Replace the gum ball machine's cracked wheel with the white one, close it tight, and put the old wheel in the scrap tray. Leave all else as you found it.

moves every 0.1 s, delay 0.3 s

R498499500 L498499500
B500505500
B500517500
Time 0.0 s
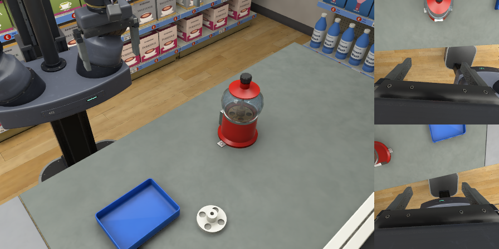C544 R455609418500600500416500446110e382555446 L517600481500600500416500446110e456550529

R500500502 B500533500
B500546501
B500555501
B500556501
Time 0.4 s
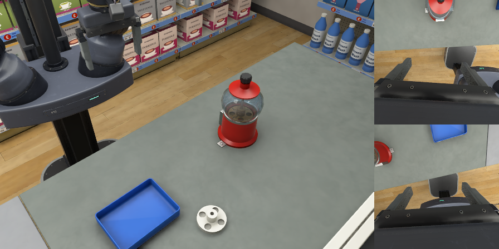C544 R459609420500600500416500446110e387555450 L522599483500600500416500446110e462550532

B500553500
B500542500
B500529500
B500513501
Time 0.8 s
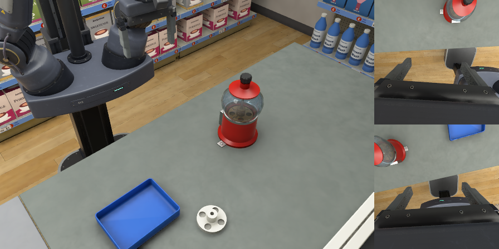C544 R478609433500600500416500446110e402555459 L541600496500600500416500446110e477550542

hold
hold
hold
hold
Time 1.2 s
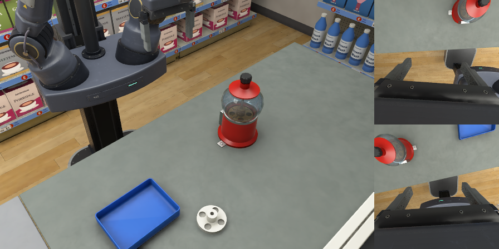C544 R486609438500600500416500446110e413554466 L549600501500600500416500446110e487550549

hold
hold
hold
L497502495500508500460
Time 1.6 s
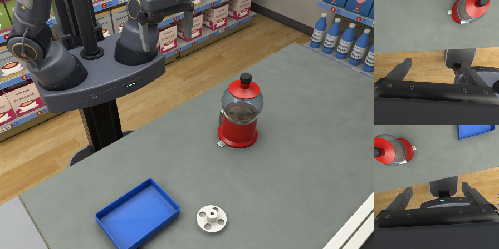C544 R486609438500600500416500446110e413555466 L549600501500600500416500446110e487550549

L497506490500518500460
L496512480500533500460
L494517472500546500460
L493520468500553500460
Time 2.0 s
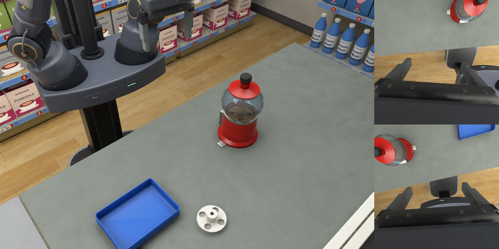C544 R486609438500600500416500446110e413555466 L548600500500600500412500452110e488551549

L493520467500554499468
L493521467499555499500
L493521467499556500500
L493520467500556500500
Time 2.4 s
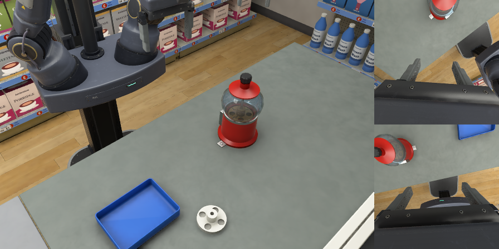C544 R486609438500600500416500446110e413555466 L547609486500600501404500527066e493552543

L493521466500557500500
L493520467500555500500
L493521467499556500500
L493520466499556500500
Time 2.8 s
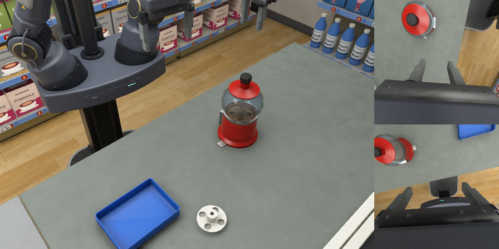C544 R486609438500600500416500446110e413555466 L544618472500600501454499589048e499554535

L493521467500556500500
L493520467500555500500
L494518470499551500500
L494514477499540500500
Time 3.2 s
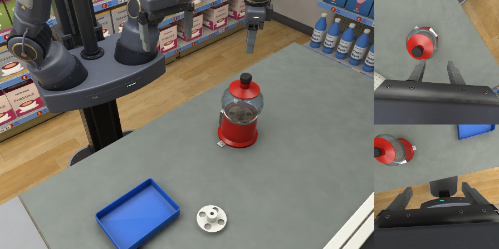C544 R486609438500600500416500446110e413555466 L542628457500600501533499594048e507559526

L496509485499527500500
L497503493499513499500
hold
L498499500500500500500
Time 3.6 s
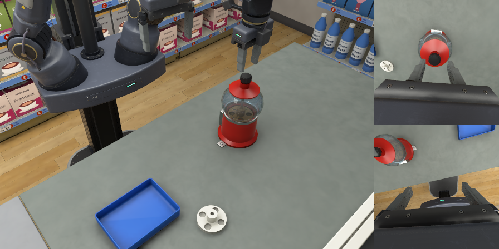C544 R486609438500600500416500446110e413555466 L541634448500600501578500563048e511563520

hold
hold
hold
hold
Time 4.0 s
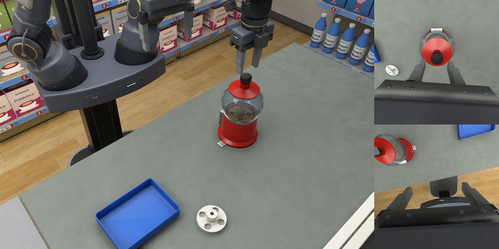C544 R486609438500600500416500446110e413555466 L541634446500600500582500557048e512564519

L498499501
L497498501
hold
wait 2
L499504501500502500500
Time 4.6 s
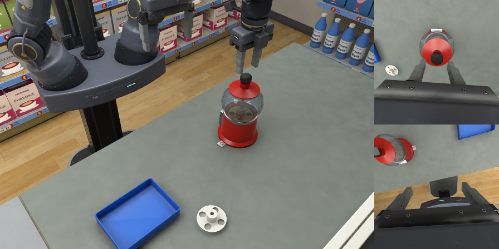C544 R486609438500600500416500446110e413555466 L540634447500600500582500558048e512564519

L499510501500505500500
L500516500500507500500
L500519500500508500500
L500517500
L499511501500502499500
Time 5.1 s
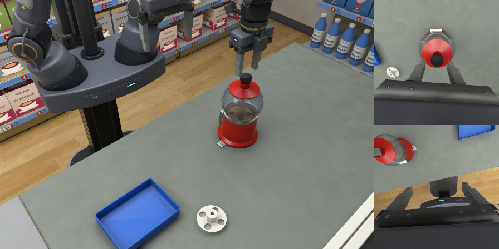C544 R486609438500600500416500446110e413555466 L540638447500600500585500552048e513565519

L498505501
hold
L499499500
L499499500500500500472
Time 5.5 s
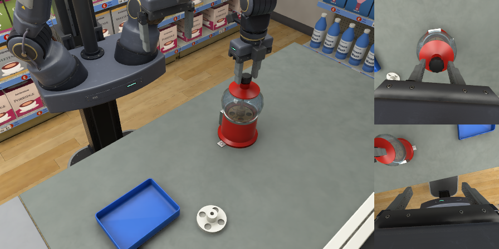C544 R486609438500600500416500446110e413555466 L541644447500600500588500548048e514566518

hold
hold
hold
hold
hold
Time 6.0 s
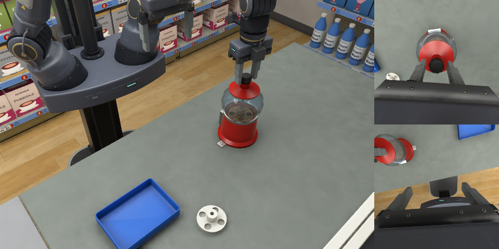C544 R486609438500600500416500446110e413555466 L541644447500600500588500548032e514566518

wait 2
L498499500500476500500
L498499500500452500500
L498499500500441500500
L498499500500439500500
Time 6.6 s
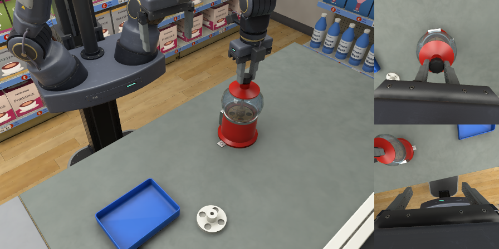C544 R486609438500600500416500446110e413555466 L541644447500600500586500551031e514566518

L498499500500440500500
L498499500500441500500
L498499500500440500500
L498499500500439500500
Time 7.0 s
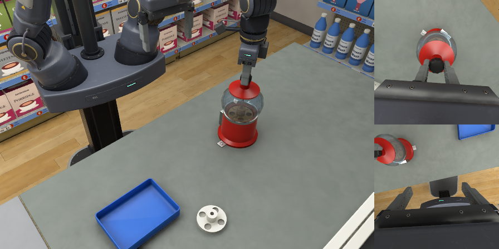C544 R486609438500600500416500446110e413555466 L541644447500600500508500600031e510563516

L498499500500440500500
L498499500500441500500
L498499500500440500500
L498499500500440500500
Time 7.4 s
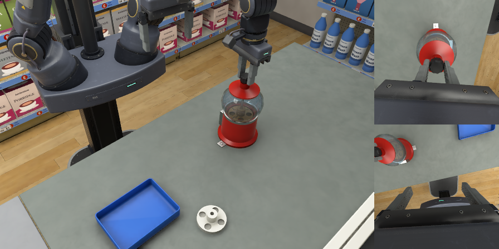C544 R486609438500600500416500446110e413555466 L541644447500600500436500577031e508562514

L498499500500440500500
L498499500500439500500
L498499500500439500500
L498499500500440500500
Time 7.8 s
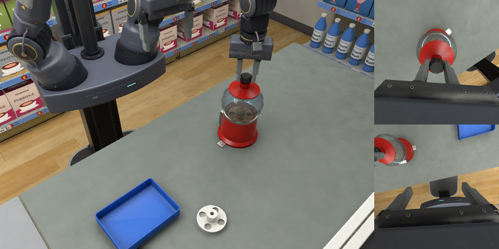C544 R486609438500600500416500446110e413555466 L541644447500600500400500491031e503560511

L498499500500439500500
L498499500500440500500
L498499500500441500500
L498499500500440500500
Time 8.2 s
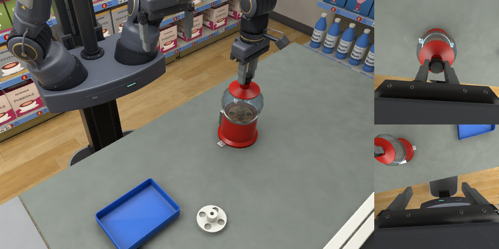C544 R486609438500600500416500446110e413555466 L541644447500600500445500417031e499559508

L498499500500441500500
L498499500500441500500
L498499500500441500500
L498499500500439500500
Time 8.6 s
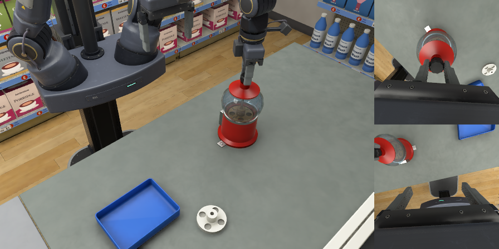C544 R486609438500600500416500446110e413555466 L541644447500600500528500404031e495558505

L498499500500440500500
L498499500500441500500
L498499500500440500500
L498499500500441500500
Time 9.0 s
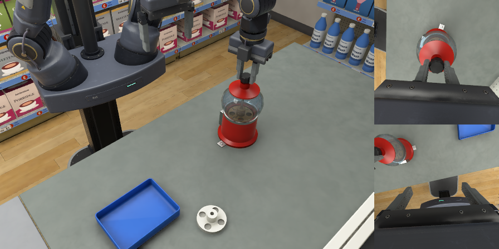C544 R486609438500600500416500446110e413555466 L541644447500600500586500450031e491558502

L498499500500439500500
L498499500500443500512e483505482
L498499500499463500500
hold
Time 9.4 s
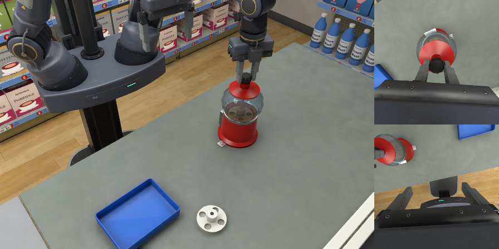C544 R486609438500600500416500446110e413555466 L541644447500600500590500543031e485559495

L499499500500498500500
L500499501
hold
hold
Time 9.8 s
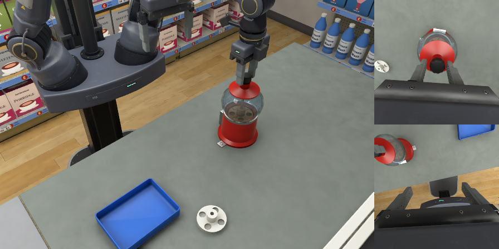C544 R486609438500600500416500446110e413554466 L541643446500600500571500570043e482559492

L499499501500524500500e497502496
L499499501500549500500
L498499501500560500500
L499499501500561500500
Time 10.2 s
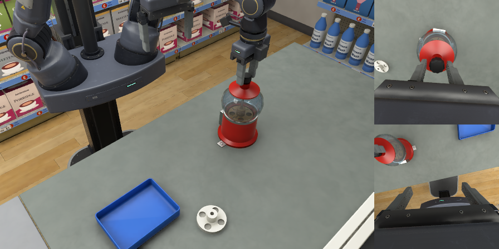C544 R486609438500600500416500446110e413555466 L541643447500600500579500561043e481560492

L499499501500560500500
L499499500500560500500
L499499501499560500500
L499499501499559500500
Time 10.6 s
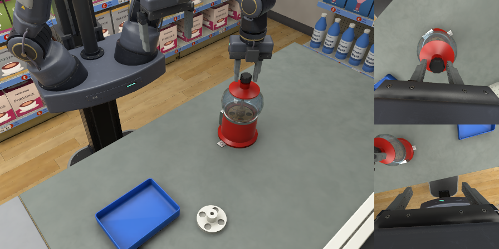C544 R486609438500600500416500446110e413555466 L541644447500600501598500479043e486558497

L499499501500561500500
L499499500500560500500
L499499500500561500500
L499499501500560500500
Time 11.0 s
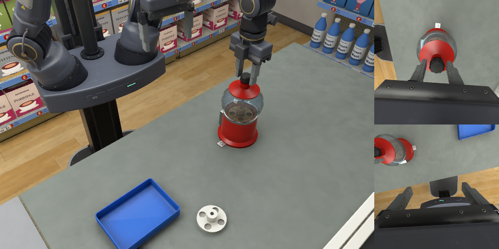C544 R486609438500600500416500446110e413555466 L541644447500600500546500411043e492558502

L498499501500561500500
L498499500500561500500
L498499500500561500500
L499499500500561500500
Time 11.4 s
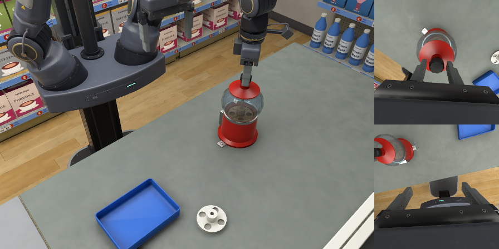C544 R486609438500600500416500446110e413555466 L541643447500600500461500408043e497558506

L499499501500559500500
L499499501500561499500
L499499501500560499500
L498499500500560500500
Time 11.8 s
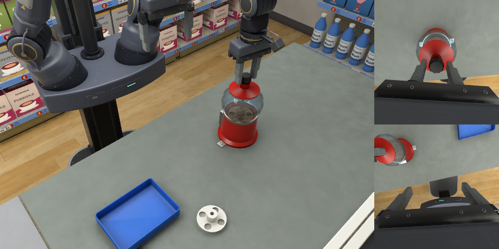C544 R486609438500600500416500446110e413555466 L541644447500600500404500471043e501559509

L499499500500560500500
L499499500500560500500
L498499501500560500500
L498500500500560500500
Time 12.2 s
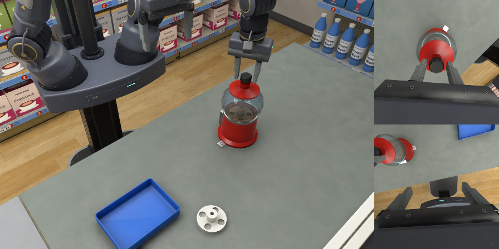C544 R486609438500600500416500446110e413555466 L541643447500600500411500546043e504560512

L499499500500559500500
L499499500500560500500
L499499501500561500500
L498499501500560500500
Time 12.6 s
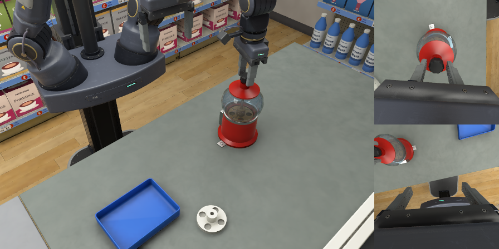C544 R486609438500600500416500446110e413555466 L541644447500600500478500597043e507562514

L498499500500560500500
L499499500500557500477
L499499501500536500500
hold
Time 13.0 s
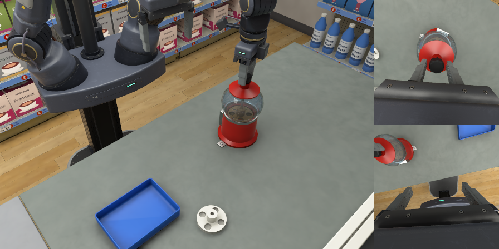C544 R486609438500600500416500446110e413555466 L541643447500600500561500579043e511564516

L498499500499502500500
hold
hold
hold
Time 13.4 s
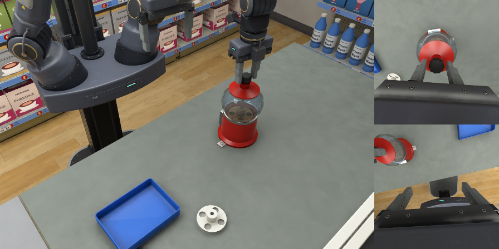C544 R486609438500600500416500446110e413555466 L541643447500600500588500547037e513565518

hold
L498499500500476500500
L498499500500451500500
L498499500500440500500
L498499500500440500500
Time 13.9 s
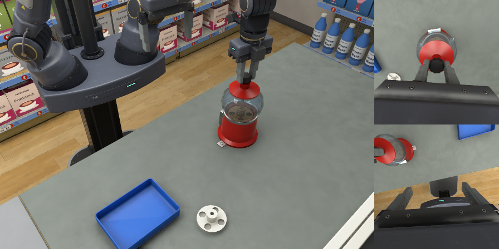C544 R486609438500600500416500446110e413555466 L541643447500600500587500549032e513565518

L498499500500440500500
L498499500500440500500
L498499500500439500500
L498499500500440500500
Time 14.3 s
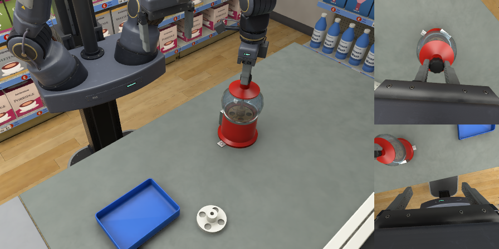C544 R486609438500600500416500446110e413555466 L541643447500600500521500598032e510563516

L498499500500439500500
L498499500500440500500
L498499500500439500500
L498499500500440500500
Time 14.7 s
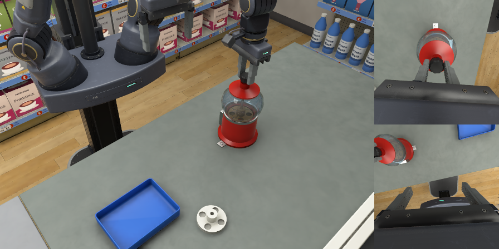C544 R486609438500600500416500446110e413555466 L541643447500600500430500571032e506561513

L498499500500441500500
L498499500500440499500
L498499500500439499500
L498499500500440500500
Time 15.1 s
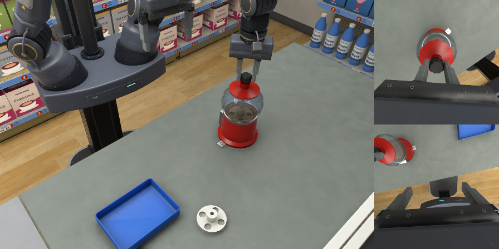C544 R486609438500600500416500446110e413555466 L541643447500600500400500503032e503560511

L498499500500440500500
L498499500500439500500
L498499500500439500500
L498499500500439500500
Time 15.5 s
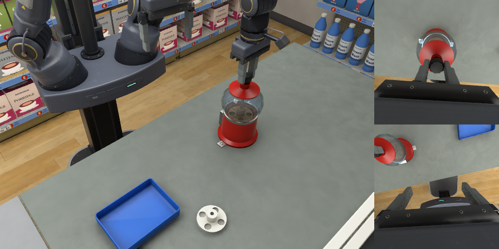C544 R486609438500600500416500446110e413555466 L541643447500600500442500419032e499559508

L498499500500440500500
L498499500500440500500
L498499500500440500500
L498499500500440500500
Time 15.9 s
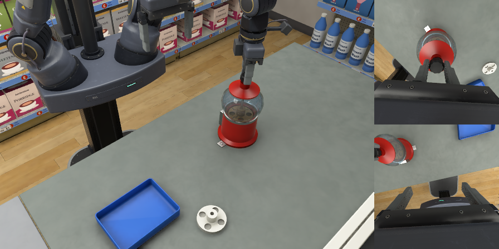C544 R486609438500600500416500446110e413555466 L541643447500600500526500403032e494558504

L498499500500439500500
L498499500500439501500
L498499500500440501500
L498499500500441501500
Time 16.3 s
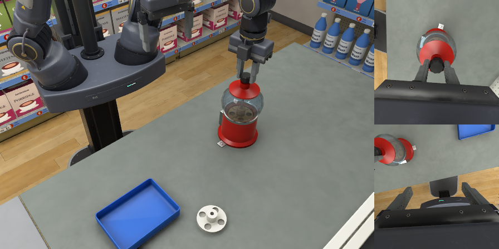C544 R486609438500600500416500446110e413555466 L541643447500600500591499458032e489558500

L498499500500440500500
L498499500500444500511e483507480
L498499500500464501500
L498499500500487500500e494504491
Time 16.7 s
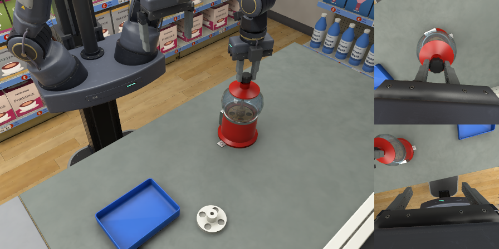C544 R486609438500600500416500446110e413555466 L541643447501600500591499542032e484559495

hold
hold
hold
hold
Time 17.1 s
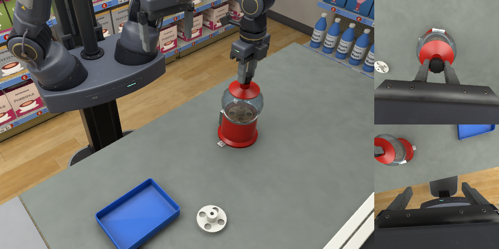C544 R486609438500600500416500446110e413555466 L540643446500600500572499569043e480560490

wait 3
L499499501500524500500
L499499501500549500500
L499499501500559500500
L499499501500560500500
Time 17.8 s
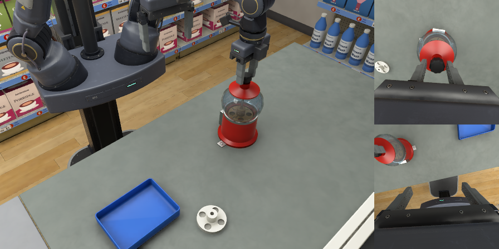C544 R486609438500600500416500446110e413555466 L541643447500600500572500569043e480560490

L499499500500559500500
L499499500500561500500
L499499500500561500500
L499499501500559501500
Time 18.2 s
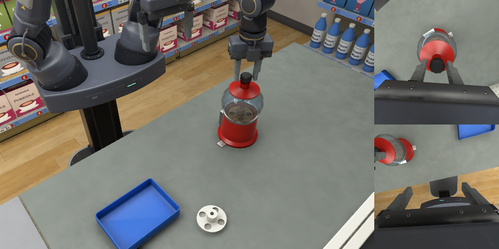C544 R486609438500600500416500446110e413555466 L541643447500600500600500499043e485558496

L499499501500560501500
L499499501500561500500
L499499500500559500500
L499499500500560500500
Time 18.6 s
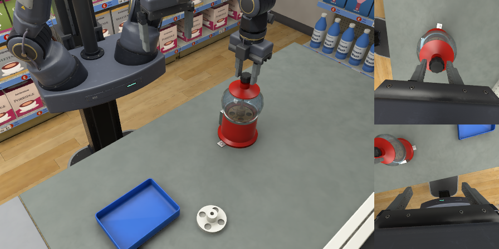C544 R486609438500600500416500446110e413555466 L541643447500600500554500416043e492558503

L499499501500560500500
L499499501500561500500
L499499501500561500500
L499499500500559500500
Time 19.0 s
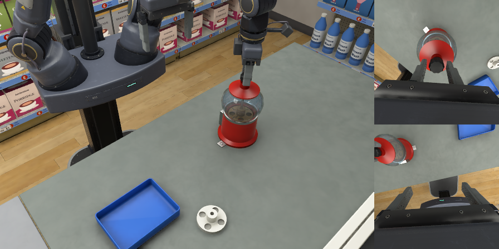C544 R486609438500600500416500446110e413555466 L541643447500600500482500402043e496558505

L498499500500560500500
L498499500500560500500
L499499501500561500500
L499499501500560500500
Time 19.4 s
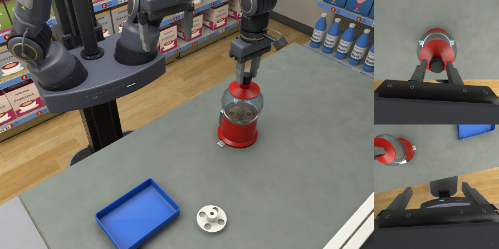C544 R486609438500600500416500446110e413555466 L541643447500600500413500451043e500559509

L499499501500561500500
L499499500500559500500
L498500500500560500500
L498500500500561500500
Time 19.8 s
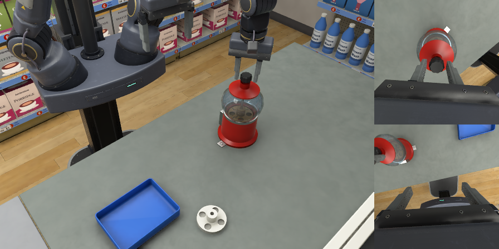C544 R486609438500600500416500446110e413555466 L541643447500600500411500546043e505561512

L499499501500560500500
L499499501500560500500
L499499500500561500500
L499499500500561500500
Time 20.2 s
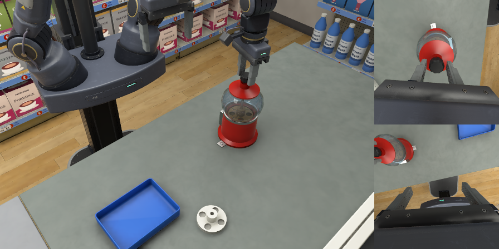C544 R486609438500600500416500446110e413555466 L541643447500600500477500597043e509562515

L499499500499560500500
L498499501499556500477
L498499501500535500500
hold
